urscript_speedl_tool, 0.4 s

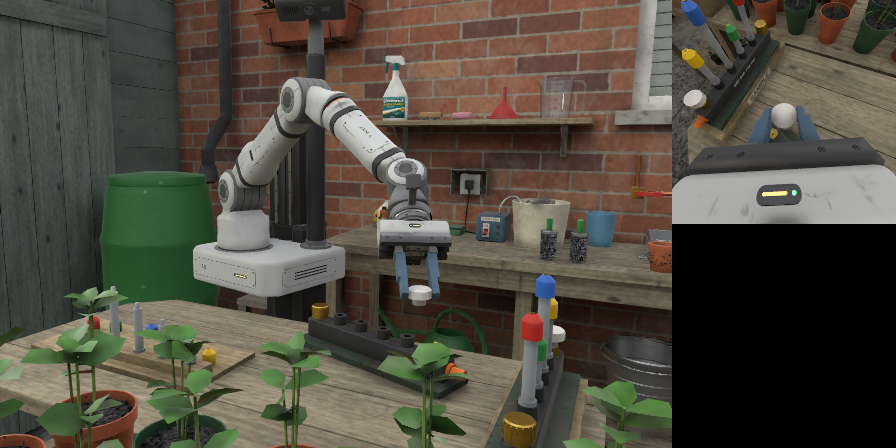R 126 220 793, 0 66 -75, -100 -2 -2, 34. Camera 373, 0 15 99, 100 -1 0

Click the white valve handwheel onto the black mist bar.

speedl(in_tool([-0.028, -0.067, 0.054, 0.02, 0.01, -0.04]), a=5)
rq_move(255)
